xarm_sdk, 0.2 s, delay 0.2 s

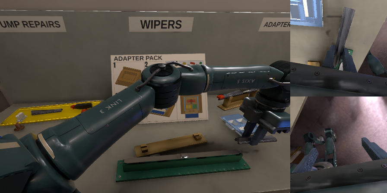R 285 -304 260, 0 0 -100, 0 -100 0, 110. L 530 -74 72, -1 0 -100, -79 -62 1, 19. Base. Head 33 29. Camera 106 49 383, 73 48 -49, 54 -84 0
right.set_servo_cartesian([285.3, -303.7, 259.9, 180.0, 0.0, -0.1])
right.set_gripper_position(850)
left.set_servo_cartesian([529.7, -74.4, 71.7, 179.6, 0.0, -51.8])
left.set_gripper_position(149)
base.move(0.0, 0.0, 0.0)
head.move(33.0, 29.1)

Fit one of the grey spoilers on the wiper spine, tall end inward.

right.set_servo_cartesian([285.2, -303.7, 259.9, 180.0, 0.0, -0.1])
left.set_servo_cartesian([512.6, -92.2, 60.6, 179.8, -0.2, -51.8])
left.set_gripper_position(75)
